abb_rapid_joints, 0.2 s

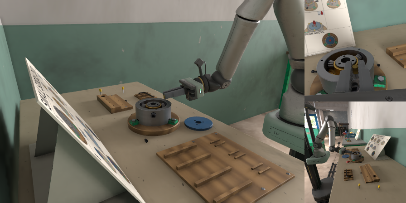R joints 3 31 -41 143 -27 -78 24, 486 -254 99, 95 -25 -17, -25 -97 0, 10. Torso joints 451. Camera 905 367 348, -47 -82 -35, -86 50 -2
MoveAbsJ [2.8,31.4,-41.1,143.0,-27.2,-77.8,23.6], vmax, fine, tool0;
g_MoveTo 9.7;
Set_torso [450.5];

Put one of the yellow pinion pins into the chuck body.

MoveAbsJ [3.4,32.9,-40.3,143.0,-26.4,-79.2,23.4], vmax, fine, tool0;
g_MoveTo 0.4;
